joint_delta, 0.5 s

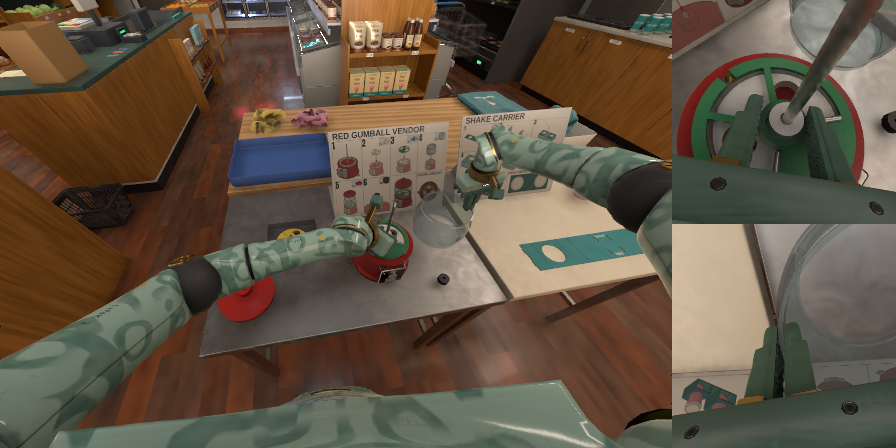R joints 86 43 -103 53 -119 86 -18, 575 -450 141, 2 -17 -99, -11 98 -17, 4. L joints 57 0 -83 76 38 -49 -131, 500 -180 125, 48 -60 -64, -78 -63 1, 35. Torso joints 381. Base. Camera 128 -7 633, 64 -5 -77, -8 -100 0

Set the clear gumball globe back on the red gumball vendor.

R500501501500502501498496 L502503498502506504495522 B500500500
